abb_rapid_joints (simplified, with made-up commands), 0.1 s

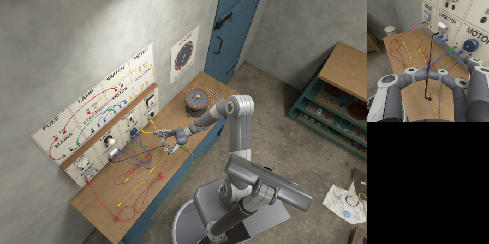R joints 19 41 18 123 -94 -58 129, 500 212 1034, 3 85 -53, 100 -4 0, 0, tips 0 -11 157, 30 94 176, 0 5 159, -30 94 176. Torso joints 887. Base. Camera -119 443 2381, 47 -26 -85, -38 -92 7
MoveAbsJ [19.3,41.5,17.9,123.1,-93.6,-58.0,128.9], v10, fine, tool0;
g_MoveTo 0.0;
Set_thumb [0.0,-11.4,156.9];
Set_index [30.3,94.4,176.2];
Set_middle [0.0,5.1,159.1];
Set_ring [-30.3,94.0,176.0];
Set_torso [886.9];
Set_base [0.0,0.0,0.0];

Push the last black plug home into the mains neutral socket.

MoveAbsJ [19.1,42.6,17.2,121.9,-95.3,-59.1,129.4], v50, fine, tool0;
g_MoveTo 0.6;
Set_thumb [0.0,2.3,147.7];
Set_index [30.3,94.9,176.4];
Set_middle [0.0,-17.4,142.7];
Set_ring [-30.3,94.1,175.9];
